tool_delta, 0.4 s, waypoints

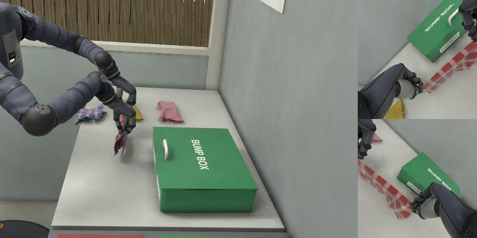R -152 695 1482, -2 100 0, 98 2 22, 0, tips 14 38 125, 21 52 126, 5 52 125, -13 47 122, -28 49 109. L -170 694 1698, -2 100 0, -100 -2 5, 0, tips 15 -39 125, 23 -52 126, 3 -51 125, -12 -47 122, -28 -49 110. Base. Camera 832, 3 39 92, 100 -8 0

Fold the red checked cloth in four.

R509431500510501500500t503523491i499487495m500494497r500500500l500500500 L508569501491501500500t501478491i498512495m501505497r500500500 B500500500
